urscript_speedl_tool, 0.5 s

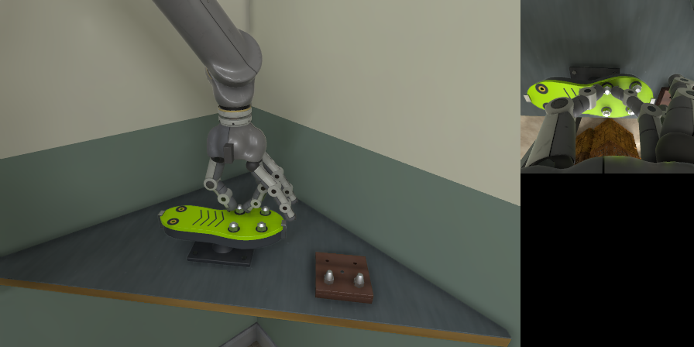R -48 357 550, 0 100 0, 99 0 -17, 12, tips 0 -18 176, 30 108 169, 0 17 178, -30 109 169. Base. Camera 461, -1 47 88, 100 1 0

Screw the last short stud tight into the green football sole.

speedl(in_tool([0.000, -0.001, 0.000, 0.00, 0.00, 1.99]), a=5)
rq_move(255)
set_thumb([0.000, 0.000, 0.000])
set_index([0.000, 0.000, 0.000])
set_middle([0.000, 0.000, 0.000])
set_ring([0.000, -0.002, 0.002])
set_base([0.000, 0.000, 0.000])
